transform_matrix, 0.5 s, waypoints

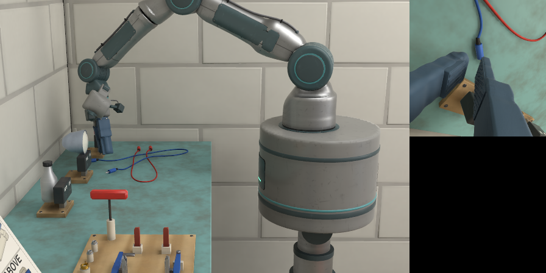R 637 -27 65, -20 31 -93, -49 79 37, 13. Base. Camera 199 1620 552, 8 -96 -26, -100 -8 0
matrix: -0.851 -0.486 -0.198 0.637 -0.524 0.792 0.313 -0.027 0.005 0.370 -0.929 0.065; gripper: 0.013
base: 0.000 0.000 0.000

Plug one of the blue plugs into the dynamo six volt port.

matrix: -0.515 -0.794 -0.324 0.613 -0.857 0.478 0.193 -0.013 0.002 0.377 -0.926 0.019
